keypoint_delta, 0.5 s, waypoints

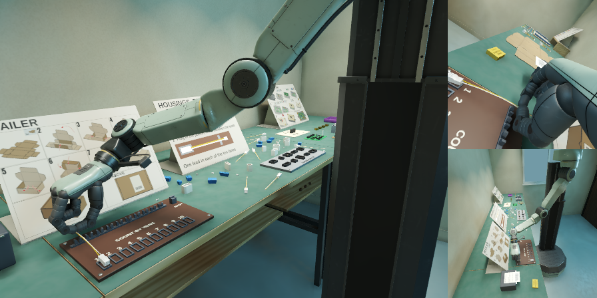R -340 346 576, -13 96 -25, -64 -27 -72, 0, tips 23 49 128, 27 63 130, 8 54 75, -14 51 67. Base. Camera 1157, 0 26 96, 100 2 0

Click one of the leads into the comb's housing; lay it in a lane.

R499502500503502505497499498t500510494i500490494m500499501r500499501
